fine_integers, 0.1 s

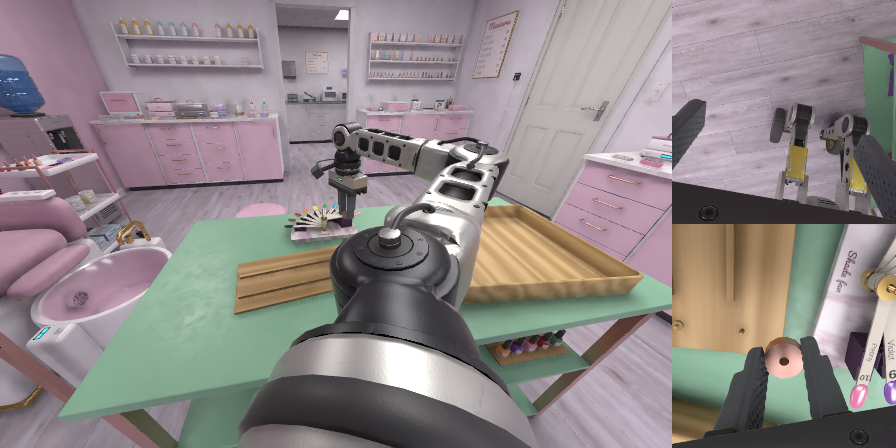R 176 -651 121, 0 0 -100, 77 -63 0, 25. L 440 260 354, 0 0 -100, 0 -100 0, 110. Base. Head -76 31. Camera 62 -87 429, 21 -83 -52, -97 -25 0
17551,-65058,12101,-28347,-13447,43,2550,43980,26047,35428,31413,-5,0,11000,0,0,0,-13206,5430

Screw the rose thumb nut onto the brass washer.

19566,-66080,12433,-25928,-17674,39,0,43971,26049,35413,31413,-1,6,11000,-20,0,-4,-13178,5420
